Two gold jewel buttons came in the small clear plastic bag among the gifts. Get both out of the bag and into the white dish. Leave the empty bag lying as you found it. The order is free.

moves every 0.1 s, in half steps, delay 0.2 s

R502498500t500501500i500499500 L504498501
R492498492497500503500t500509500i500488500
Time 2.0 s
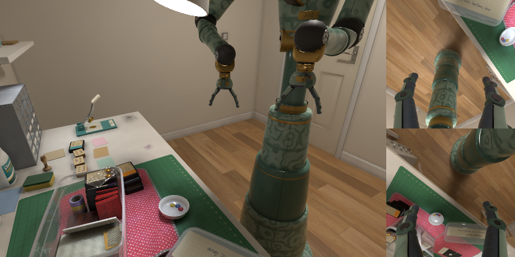C526 R527570445500600500596500472083t500451596i500549597e514501501 L566553386500600500404500529083t500550596i500451597e612513430

R475496477496498509500t500512500
R452494459492496515500t500511499i500490499 L501498502
R432490442489494520500t500508499i500490499
R422482433488494524500t500506500i500491500
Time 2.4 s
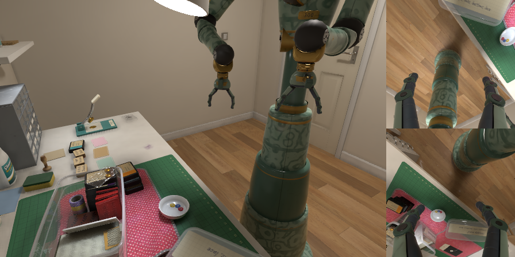C526 R523569442496600498596503473067t500461597i500538597e514501500 L567553386500600500404500529083t500550596i500451597e612513430

R418476432488494524500t500505500i500495500
R420470434488496524500t500505500i500496500
R419466436490496524500t500501501i500489499
R418460440490496524500t500517498i500467490
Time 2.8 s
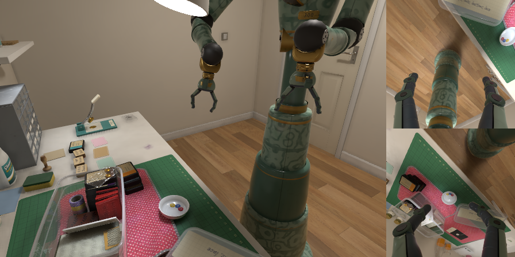C526 R505566427480597489596517476050t500469596i500530597e511501492 L566553386500600500404500529083t500550596i500451597e612513430

R418454442490498524500t500502500i500501500
R420450447490500524500
R422444450490500524500
R421440453492500523500
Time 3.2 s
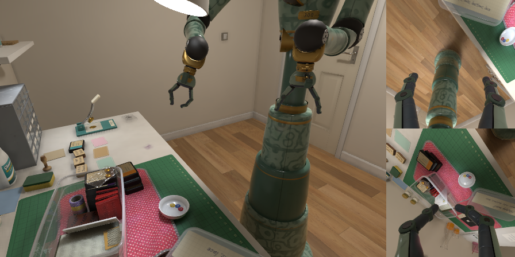C526 R486557414463591482592532476028t500477596i500515595e507500484 L566553386500600500404500529083t500550596i500451597e612513430

R422436458492500523500
R425432463492502523500
R426428467495504521500
R427426471495504521500
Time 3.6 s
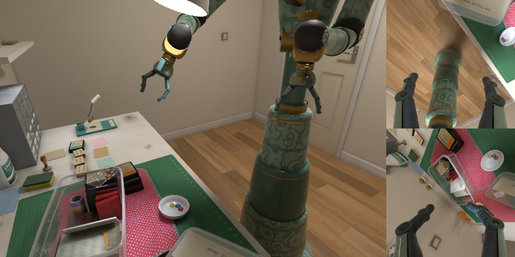C526 R469544404448582477585546473044t500472596i500527597e504496476 L566553386500600500404500529083t500550596i500451597e612513430

R430424476495504521500
R433422481495504519500
R505496503500500500500
R505498503
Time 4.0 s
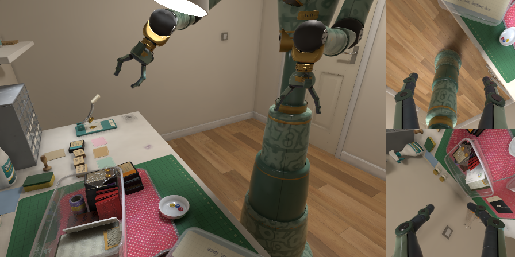C526 R456534400439575476579554471044t500472596i500527597e501492470 L566553386500600500404500529083t500550596i500451597e613513430

hold
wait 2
E500498
E500481
E501452
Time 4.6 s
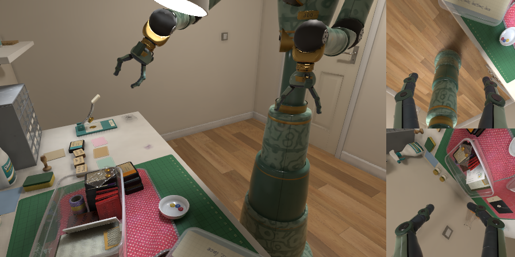C526 R456534400439575476579555471044t500472596i500527597e501492470 L566553386500600500404500528083t500550596i500451597e613513430

E501420
E502398
E502394
E502410
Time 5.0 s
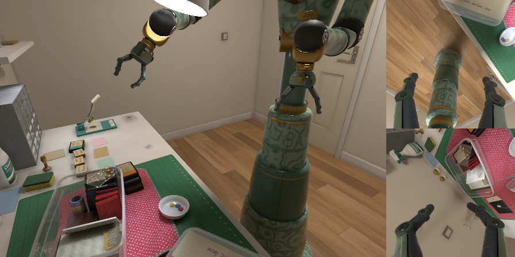C526 R456534400439575476579555471044t500472596i500527597e501492470 L566553386500600500404500529083t500550596i500451597e613513430

E501442
hold
hold
hold
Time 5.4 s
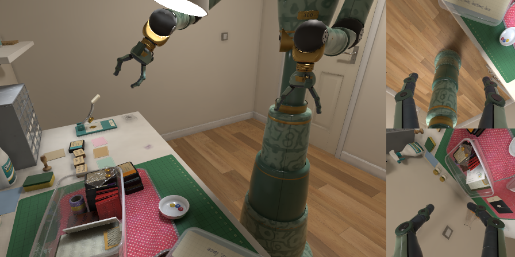C526 R456534400439575476579555471044t500472596i500527597e501492470 L566553386500600500404500529083t500550596i500451597e613513430

hold
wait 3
R506502502 L503504503
R506510502e499512496 L503512503e497512497
R505522503e497522497 L504522501e497524497
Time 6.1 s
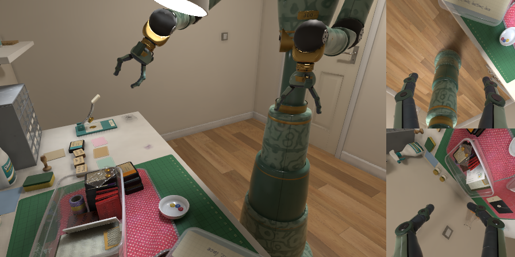C526 R456534400439575476578555471044t500472596i500527597e501492470 L566553386500600500404500529083t500550596i500451597e613513430

R503532503e497532497 L502530501e495534497
R501538502e499538496 L501538502e497538497
R503546503e502542494 L501546502e499540498
R504550501e502544494 L504550501e499540498
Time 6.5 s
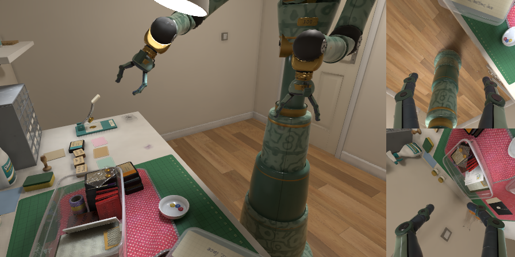C526 R456540400439576476579554471044t500472596i500527597e501496470 L566559386500600500404500528083t500550596i500451597e612518430

R504548501e502544494 L504548501e497540497
R503542503e501542496 L503542503e497540497
R503536503e499538498 L501536502e497538497
R503536503e499538498 L503538503e497538497
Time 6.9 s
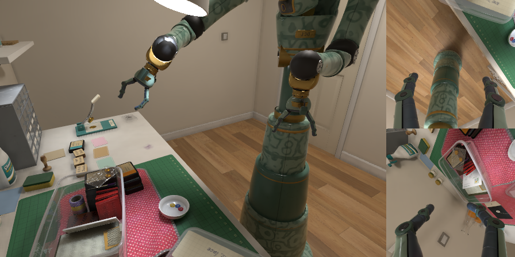C526 R456550400439575476579554471044t500472596i500527597e501505470 L567570386500600500404500529083t500550596i500451597e613527430

R503536503e499540496 L504538501e497538497
R503538503e501540496 L504540501e497538497
R503538503e499540496 L501538502e497538497
R504536501e499540496 L501536502e497540497
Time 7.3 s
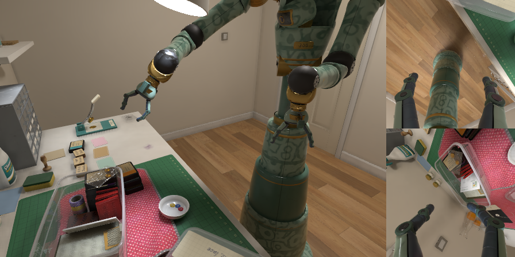C526 R456559400439575476579554471044t500472596i500527597e501514470 L567579386500600500404500528083t500550596i500451597e613536430

R504538501e499540496 L502540501e499540496
R503538503e499540496 L504540501e499540496
R503536503e499540496 L504536501e499540498
R504538501e499540496 L503538503e497540497
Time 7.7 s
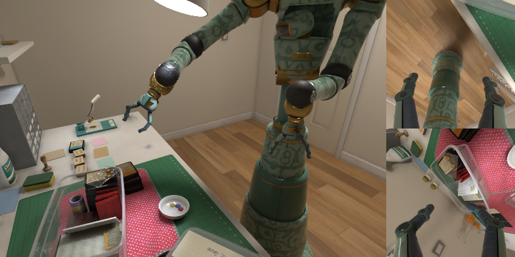C526 R456568400439575476579554471044t500472596i500527597e500522470 L566588386500600500404500529083t500550596i500451597e612544430

R504542501e500542494 L501540502e497540497
R501540502e499542496 L503542503e497540497
R501536502e499540498 L504538501e497540497
R504536501e499540496 L504538501e497540497
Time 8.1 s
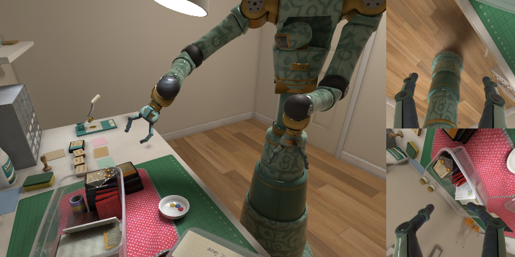C526 R456577400439576476579554471044t500472596i500527597e500531470 L566596387500600500404500529083t500550596i500451597e613553430

R504536501e499540496 L501538502e497540497
R503538503e499540496 L501540502e497540497
R501538502e499540498 L502538501e497540495
R501538502e499540496 L504538501e499542496
